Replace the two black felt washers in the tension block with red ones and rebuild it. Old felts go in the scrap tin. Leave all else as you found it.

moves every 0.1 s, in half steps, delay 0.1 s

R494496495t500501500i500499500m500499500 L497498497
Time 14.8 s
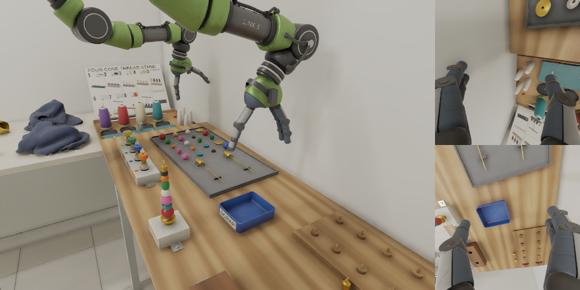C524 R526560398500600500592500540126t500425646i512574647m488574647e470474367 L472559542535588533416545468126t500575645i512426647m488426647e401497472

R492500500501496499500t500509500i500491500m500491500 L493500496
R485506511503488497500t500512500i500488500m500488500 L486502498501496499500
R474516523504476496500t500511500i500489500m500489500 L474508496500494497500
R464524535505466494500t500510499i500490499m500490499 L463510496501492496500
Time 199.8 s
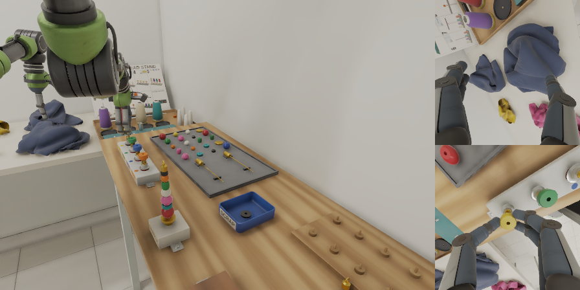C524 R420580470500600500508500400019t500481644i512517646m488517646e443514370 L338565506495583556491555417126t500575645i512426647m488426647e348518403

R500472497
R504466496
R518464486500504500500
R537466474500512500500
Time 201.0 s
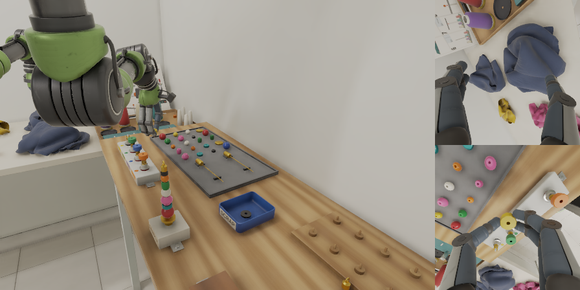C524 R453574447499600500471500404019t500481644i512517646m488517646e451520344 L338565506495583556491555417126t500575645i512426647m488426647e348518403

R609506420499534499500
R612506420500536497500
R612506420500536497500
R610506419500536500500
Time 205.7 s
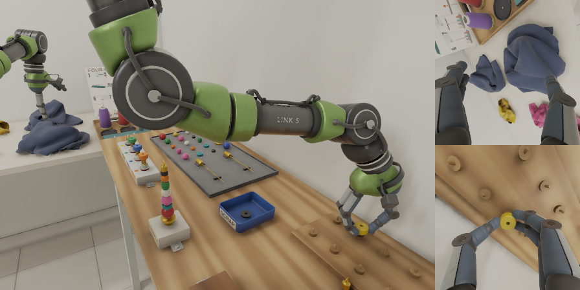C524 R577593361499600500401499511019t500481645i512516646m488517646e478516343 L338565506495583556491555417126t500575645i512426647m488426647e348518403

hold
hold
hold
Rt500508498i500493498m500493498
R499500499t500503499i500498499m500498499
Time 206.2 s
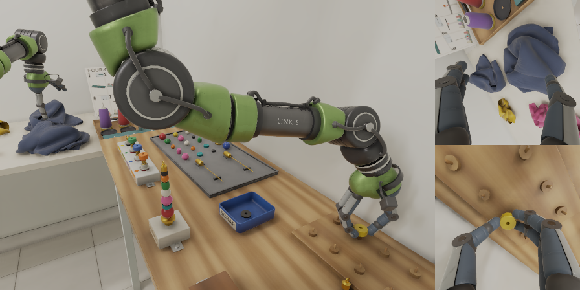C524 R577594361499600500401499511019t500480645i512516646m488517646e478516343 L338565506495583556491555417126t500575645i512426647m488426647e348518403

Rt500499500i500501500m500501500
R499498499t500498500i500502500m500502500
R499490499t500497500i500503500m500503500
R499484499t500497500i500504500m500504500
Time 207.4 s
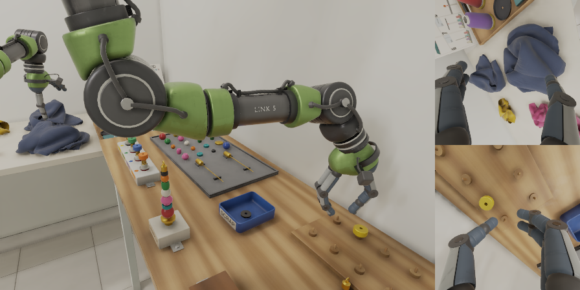C524 R562585371499600500400499504032t500475645i512524646m488524646e465519341 L338565506495583556491555417126t500575645i512426647m488426647e348518403

R389490578500486503500
R388490577500486503500
R388492577500486503500
R388490577500486503500
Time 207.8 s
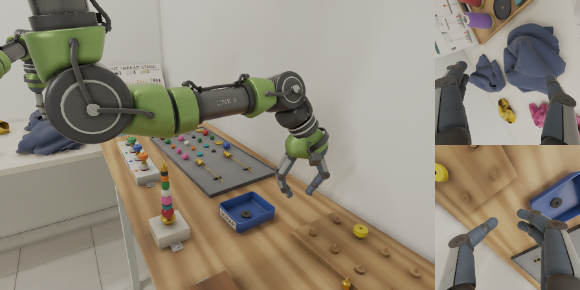C524 R543583385498600499400498496032t500475645i512524646m488524646e454521338 L338565506495583556491555417126t500575645i512426647m488426647e348518403

R388490577503486503500
R389490575503486503500
R391490577502486504500
R391490577500486503500
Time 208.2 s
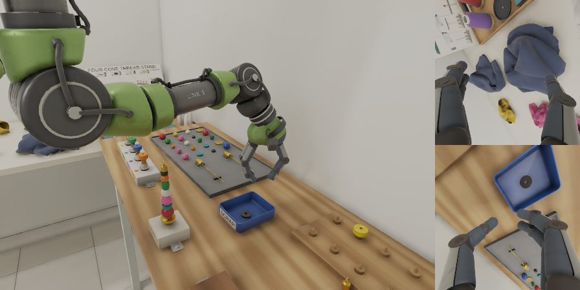C524 R523581398497600499401497487032t500475645i512524646m488524646e449521333 L338565506495583556491555417126t500575645i512426647m488426647e348518403

R389490578500486503500
R388492577500486503500
R389490578502486504500
R389490578502486504500
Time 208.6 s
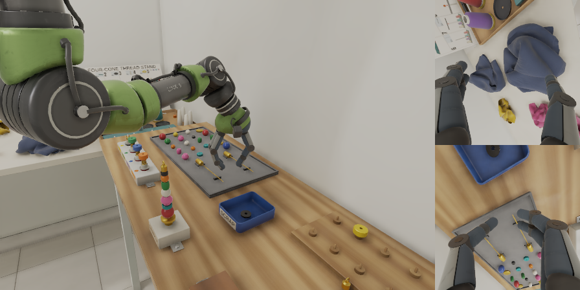C524 R504580412497600499402496479032t500475645i512524646m488524646e449521332 L338565506495583556491555417126t500575645i512426647m488426647e348518403

R389490578502484504500
R389490578500484503500
R389490578500486503500
R389490578499486504500
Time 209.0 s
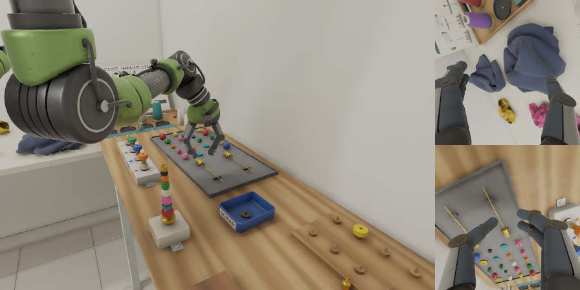C524 R485578426496600498405496470032t500475645i512524646m488524646e451521337 L338565506495583556491555417126t500575645i512426647m488426647e348518403

R389490578499486504500
R389488578500486503500
R389488578500486503500
R389488578502486504500
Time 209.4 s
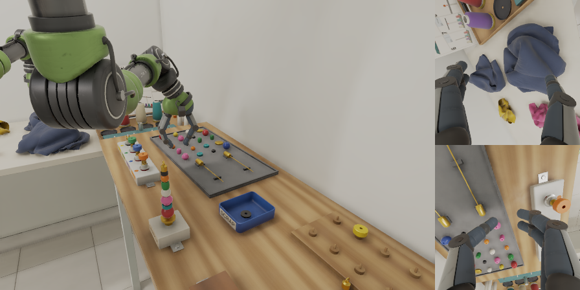C524 R465577439495600497408494462032t500475645i512524646m488524646e451520348 L338565506495583556491555417126t500575645i512426647m488426647e348518403

R391490577502486504500
R391490577500486503500
R389492575500486503500
R389492575500484503500
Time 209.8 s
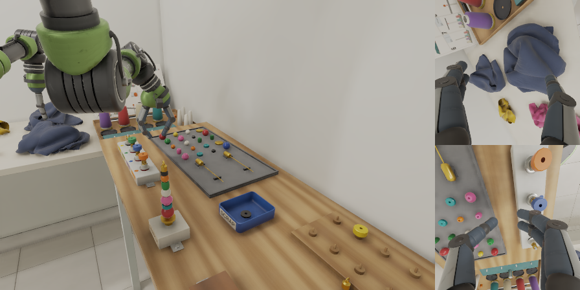C524 R446575453494600497411493455032t500475645i512524646m488524646e447517362 L338565506495583556491555417126t500575645i512426647m488426647e348518403

R389494575500484503500
R392496575500486503500
R406508566500488503500
R422522554500490503500
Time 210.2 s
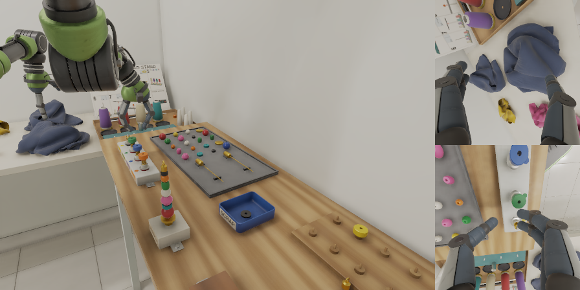C524 R427575467493600496416492447032t500475645i512524646m488524646e440511377 L338565506495583556491555417126t500575645i512426647m488426647e348518403

R451544531
R477558514
R493554502
R501538499
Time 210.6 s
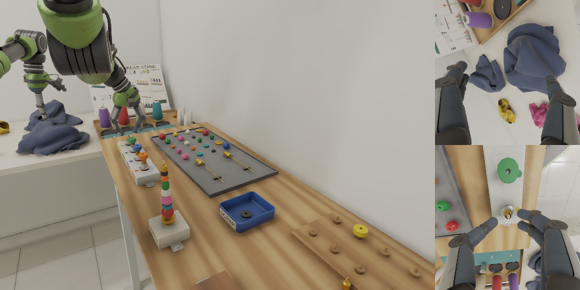C524 R420584471493600495417491445032t500475645i512524646m488524646e436506384 L338565506495583556491555417126t500575645i512426647m488426647e348518403

R501518499
hold
hold
hold
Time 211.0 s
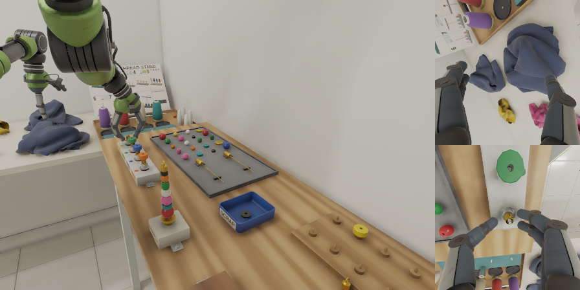C524 R420587471492600495417491445032t500475645i512524646m488524646e435506385 L338565506495583556491555417126t500575645i512426647m488426647e348518403

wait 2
R504498496
hold
R504498496
hold
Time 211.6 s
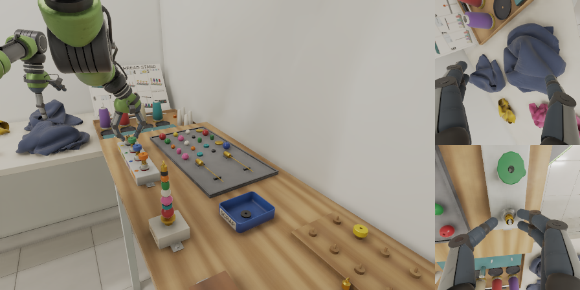C524 R421587471492600495417491445032t500475645i512524646m488524646e436506384 L338565506495583556491555417126t500575645i512426647m488426647e348518403

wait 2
Rt500504500i500496500m500495500
hold
Rt500504500
Rt500504500i500496500m500495500
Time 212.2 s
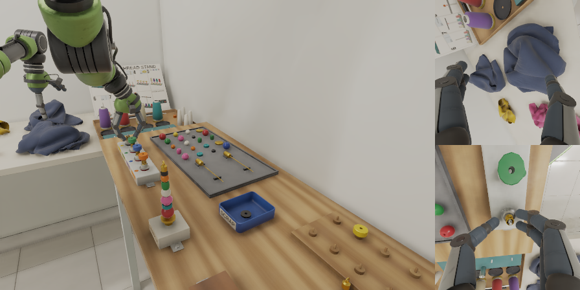C524 R421587471492600495417491445025t500479645i512521646m488520646e436506384 L338565506495583556491555417126t500575645i512426647m488426647e348518403

Rt500504500m500495500
Rt500504500i500496500
Rt500504500i500496500m500495500
Rt500504500m500495500
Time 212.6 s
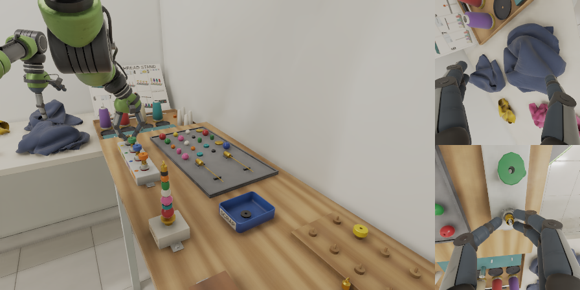C524 R421587471492600495417491445016t500483645i512517646m488515646e436506384 L338565506495583556491555417126t500575645i512426647m488426647e348518403

Rt500504500i500496500m500495500
Rt500504500i500496500m500495500
Rt500504500m500495500
Rt500504500i500496500m500495500
